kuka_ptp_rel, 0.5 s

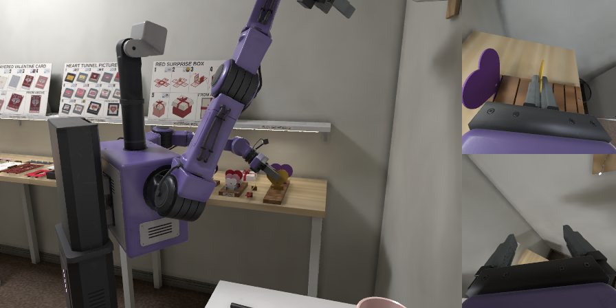R joints 156 14 72 27 68 104 0, 547 -277 673, 89 -11 -44, -25 -93 -27, 94. L joints 96 42 78 84 103 35 -29, 679 87 77, 51 -63 -59, -78 -62 0, 5. Torso joints 562. Base. Camera -241 -913 496, 55 80 -23, 83 -56 0

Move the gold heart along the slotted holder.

L: PTP_REL {A1 -1.24, A2 -0.14, A3 -0.07, A4 -0.27, A5 0.04, A6 -1.10, A7 -0.31}
L: GRIP(0.0)
